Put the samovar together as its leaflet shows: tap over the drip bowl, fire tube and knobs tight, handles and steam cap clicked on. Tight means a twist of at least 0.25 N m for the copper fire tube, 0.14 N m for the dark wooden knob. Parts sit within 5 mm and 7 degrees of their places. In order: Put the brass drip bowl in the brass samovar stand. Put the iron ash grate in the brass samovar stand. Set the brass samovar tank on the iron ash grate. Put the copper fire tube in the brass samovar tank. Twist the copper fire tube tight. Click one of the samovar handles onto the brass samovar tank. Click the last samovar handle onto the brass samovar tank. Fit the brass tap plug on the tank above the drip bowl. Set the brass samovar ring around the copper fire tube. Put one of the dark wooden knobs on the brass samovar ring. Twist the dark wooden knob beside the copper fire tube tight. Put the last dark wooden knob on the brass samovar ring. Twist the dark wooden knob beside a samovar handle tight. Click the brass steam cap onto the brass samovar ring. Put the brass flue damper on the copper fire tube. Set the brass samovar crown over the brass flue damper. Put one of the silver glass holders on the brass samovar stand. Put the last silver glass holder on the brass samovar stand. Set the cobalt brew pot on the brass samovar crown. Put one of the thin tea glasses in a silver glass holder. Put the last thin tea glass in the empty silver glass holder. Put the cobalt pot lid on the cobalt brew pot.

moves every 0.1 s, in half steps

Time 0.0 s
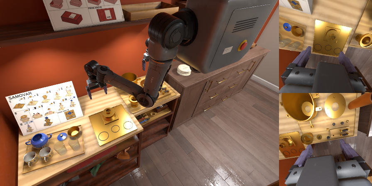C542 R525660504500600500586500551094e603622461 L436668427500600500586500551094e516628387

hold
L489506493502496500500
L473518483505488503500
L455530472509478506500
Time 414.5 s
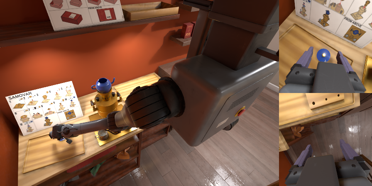C542 R577699458493599514589500546094e628660376 L367719389452574547570500571080e478646359

L500514498500500502460
L500528500500500502460
L500538498
L502542499500500500460
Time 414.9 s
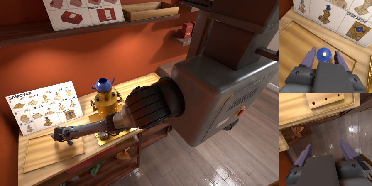C542 R577699458493599514589500546094e628660376 L367725389452574547570500571056e476646357

L502534500
L502524500
L500512500
hold
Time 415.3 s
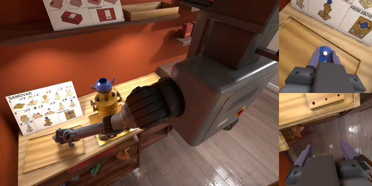C542 R577699458493599514589500546094e628660376 L368730389452574547570500571038e473646354

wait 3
L500500500498500500492
hold
L500500500500500500500
L500502500500500500492
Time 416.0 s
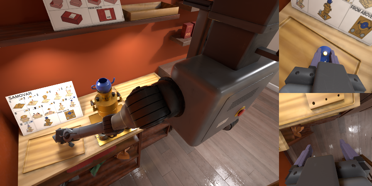C542 R577699458493599514589500546094e628660376 L368730389452574546570501571030e473646354

L500502500500500500492
L500500500500500500492
L500498500500500500492
L500500500500500500492
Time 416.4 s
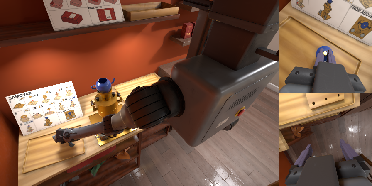C542 R577699458493599514589500546094e628660376 L368730389452574546570501572016e473646354

hold
L500500500500500500494
L500500500500500500494
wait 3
L500480500
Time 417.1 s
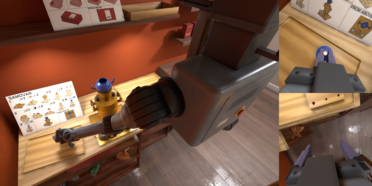C542 R577699458493599514589500546094e628660376 L368730389452574546570501572015e473646354

L501458502
L508434510500502500500
L518414519500506500500e546496540
L526406527500506500500
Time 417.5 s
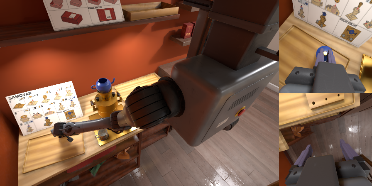C542 R577699458493599514589500546094e628660376 L370713392453574548572501570015e482647361

L532408535500506500500
L538412538500506500500
L539412541500506500500
L543414544500506500500
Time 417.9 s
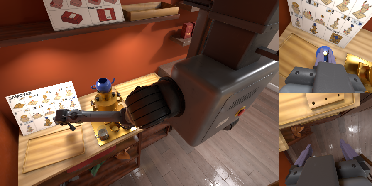C542 R577699458493599514589500546094e628660376 L379693400455574549575501567015e493646366

L542414546502506500500
L544416546502506499500
L545416544500506498500
L543414544500506500500
